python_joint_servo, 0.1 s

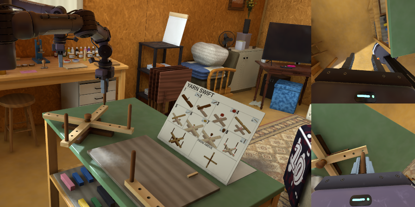R joints 92 -8 -114 51 -71 16 29, 562 39 143, 0 0 -100, 85 53 0, 15. L joints 110 70 -117 102 -81 5 103, 448 388 205, 0 0 -100, -30 -95 0, 52. Torso joints 843. Base. Camera -64 -1270 647, 55 75 -36, 82 -56 9
right.servo_j([1.607, -0.133, -1.996, 0.888, -1.247, 0.288, 0.499])
right.gripper.move(0.015)
left.servo_j([1.920, 1.226, -2.041, 1.775, -1.407, 0.083, 1.795])
left.gripper.move(0.052)
torso.move(0.843)
base.move(0.000, 0.000, 0.000)

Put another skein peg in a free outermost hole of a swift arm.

right.servo_j([1.608, -0.125, -1.994, 0.898, -1.247, 0.285, 0.500])
right.gripper.move(0.000)
